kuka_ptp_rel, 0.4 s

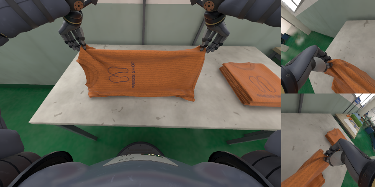R joints 121 42 -111 91 -103 103 -72, 583 -322 235, 0 0 -100, 38 -93 0, 1, tips 16 37 125, 21 52 126, 4 53 126, -13 47 122, -28 49 109. L joints 111 41 -97 89 69 -108 102, 598 300 235, 1 0 -100, -46 -89 0, 0, tips 16 -39 125, 22 -53 126, 4 -49 126, -13 -47 122, -28 -49 110. Torso joints 592. Base. Head 0 55. Camera 122 0 492, 57 0 -82, 0 -100 0

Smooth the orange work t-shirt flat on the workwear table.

R: PTP_REL {A1 0.33, A2 0.43, A3 0.10, A4 0.79, A5 0.04, A6 0.19, A7 0.09}
R: GRIP(0.0)
L: PTP_REL {A1 0.62, A2 0.25, A3 -0.35, A4 0.69, A5 0.51, A6 -0.18, A7 0.35}
